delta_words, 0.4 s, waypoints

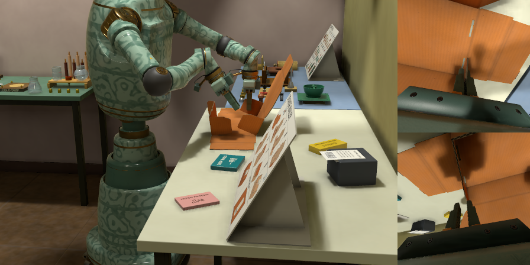R 126 488 1912, 56 83 -5, 12 -3 99, 16. L 197 559 2164, -1 100 0, 12 0 99, 2. Base. Camera 610, -1 29 96, 100 2 0

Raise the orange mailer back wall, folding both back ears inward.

R left 16 down 2 near 85 tipaway 18 ccw 5 tipleft 18 close 16 L left 9 down 7 tipnear 1 tipright 11 close 2 B500500500
